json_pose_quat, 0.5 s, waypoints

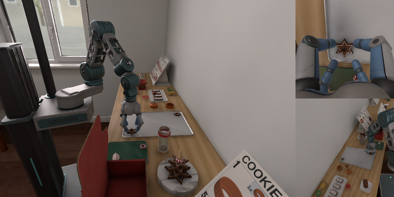R 365 -196 46, 0 0 -100, 54 -84 0, 62, tips 0 -41 157, 40 0 158, 0 40 158, -40 0 158. Base. Camera 190 -887 540, 33 85 -42, 94 -35 2
{"arm": {"position": [0.365, -0.196, 0.046], "rotation": [0.000, -0.959, -0.283, -0.001], "gripper": 0.062, "thumb": [0.000, -0.041, 0.157], "index": [0.040, 0.000, 0.158], "middle": [0.000, 0.040, 0.158], "ring": [-0.040, 0.000, 0.158]}, "base": [0.000, 0.000, 0.000]}

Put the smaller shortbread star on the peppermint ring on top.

{"arm": {"position": [0.365, -0.195, 0.019], "rotation": [0.000, -0.958, -0.287, -0.001], "gripper": 0.063, "thumb": [0.000, -0.041, 0.158], "middle": [0.000, 0.041, 0.158]}}
